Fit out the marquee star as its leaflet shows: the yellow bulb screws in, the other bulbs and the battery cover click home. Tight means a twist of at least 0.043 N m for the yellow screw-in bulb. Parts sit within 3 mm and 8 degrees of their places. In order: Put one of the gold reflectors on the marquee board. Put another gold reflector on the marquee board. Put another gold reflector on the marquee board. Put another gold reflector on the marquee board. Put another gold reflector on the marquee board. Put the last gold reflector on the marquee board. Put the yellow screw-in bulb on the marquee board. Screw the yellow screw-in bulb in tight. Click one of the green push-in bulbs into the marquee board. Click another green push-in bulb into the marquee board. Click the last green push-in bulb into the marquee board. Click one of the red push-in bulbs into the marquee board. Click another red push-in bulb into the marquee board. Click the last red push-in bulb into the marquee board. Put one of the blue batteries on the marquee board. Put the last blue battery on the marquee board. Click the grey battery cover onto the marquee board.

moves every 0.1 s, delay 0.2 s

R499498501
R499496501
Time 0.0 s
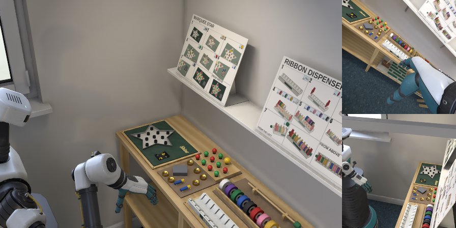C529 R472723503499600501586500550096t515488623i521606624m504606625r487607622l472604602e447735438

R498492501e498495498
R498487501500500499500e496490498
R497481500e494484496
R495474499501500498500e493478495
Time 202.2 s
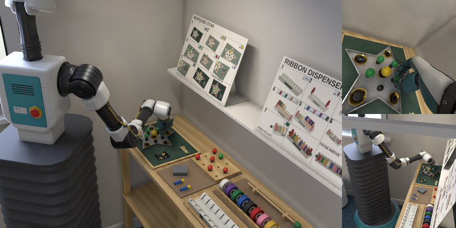C529 R491774696500600500510500599013t514533624i524560624m507562625r490543556l478542551e453721600

Rt503523491i498489496m499487494
Rt501512496i499494498m500493497
Rt500499500i501500500m501500500
Rt500497500i500503500m500502500
Rt500496500i500504500m500504500
Rt500491500i500509500m500508500r500499502l500499501
R499498500t500493500i500507500m500506500r500498506l500499503
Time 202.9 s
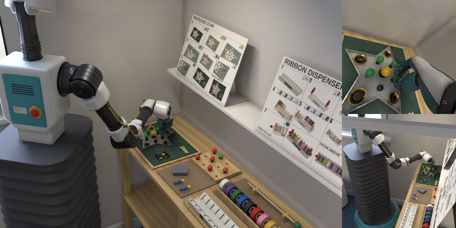C529 R491774696500600500510500599016t514531624i524562625m506563625r490543556l478542550e453721600

Rm500504500r500499504l501497505
Rr500497504l501498506
R499497499r500498504l501499502
R498495499t501499501r500499505l500500502
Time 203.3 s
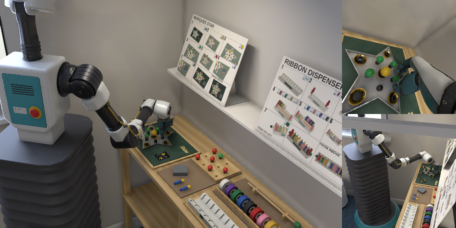C529 R491774696500600500510500599031t514524624i524570625m506570625r490542560l478540553e453720601

R499491499l500500502
R499486499
R503482497500501500500
R508479493500503500500l501500501
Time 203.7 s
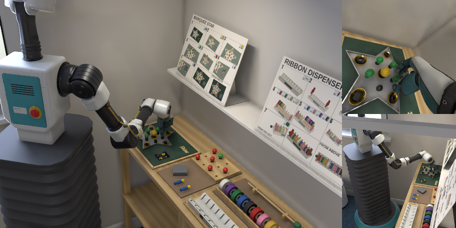C529 R491772696500600500510500599033t515523624i524570625m506570625r490540565l478539557e454721600

R521481486500508500500l501500501
R536488477500516500500
R549495468500524500500
R557498463500529500500
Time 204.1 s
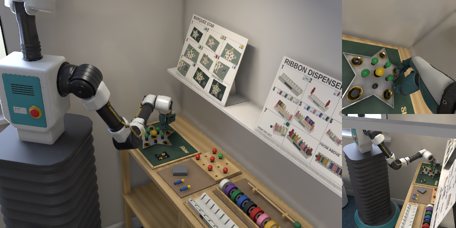C529 R495765693500600500515500599033t515523625i524570625m506570625r490540566l479539559e457720597

R561498460500531499500
R563498460500531499500
R563498460500531499500
R563498461500532500500
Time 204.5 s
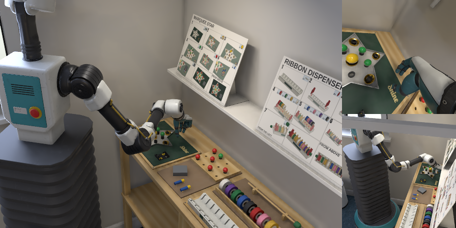C529 R517765680500600500549500587033t515523625i524570625m506570625r490540566l479539559e468717587

R561498461500531500500
R561498462500531499500
R554499465500528499500
R546503470500524499500
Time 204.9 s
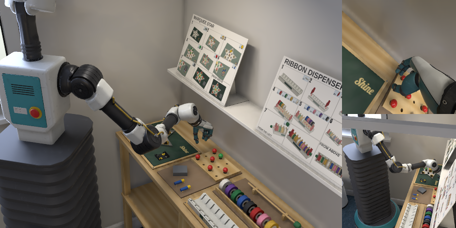C529 R542764664499600500581501558033t515523625i524570625m506570625r490540566l479539559e477711582

R531507479500518499500
R515512490500513499500
R503512498499508499500
R498509500
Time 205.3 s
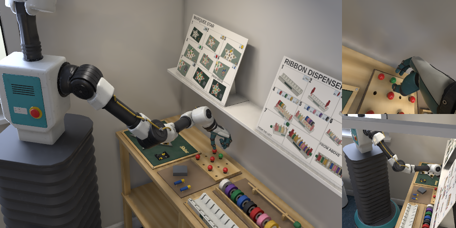C529 R561766652500600500596500528033t515523625i524570625m506570625r490540566l479539559e482706586

R498503500
hold
hold
hold
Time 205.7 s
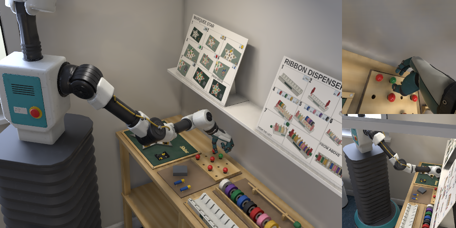C529 R563770651500600499598500521033t515523625i524570625m506570625r490540566l479539559e480707590

hold
hold
R498498500
hold
R498498500
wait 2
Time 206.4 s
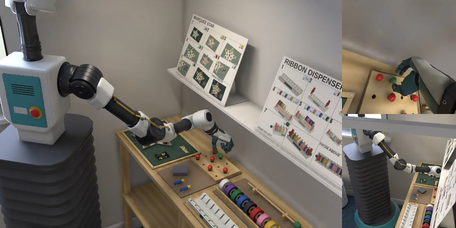C529 R562770651501600499598500522033t515523625i524570625m506570625r490540566l479539559e480707590

R498501499501500500500
R498505499501500501500
R498509499
R499508500
R499508499
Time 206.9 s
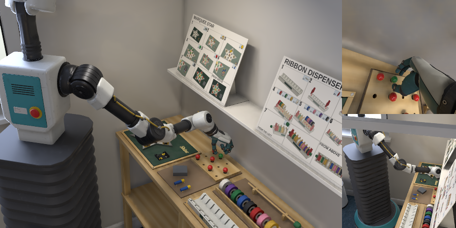C529 R562772651500600500598500521033t515523625i524570625m506570625r490540566l479539559e480707591

R499506499
hold
hold
hold
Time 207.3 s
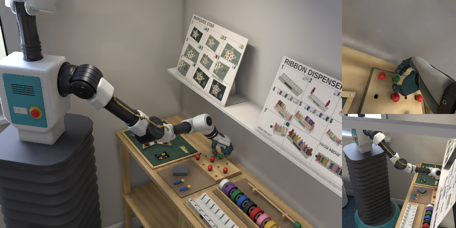C529 R562776651500600500598500521033t515523625i524570625m506570625r490540566l479539559e479707593

Rt500513500i500489501m500488500
hold
Rt500512500i500488500m500489500
Rt500505498i499498498m500498498
Rt501510496i499499498m500497497r500500497l500500498
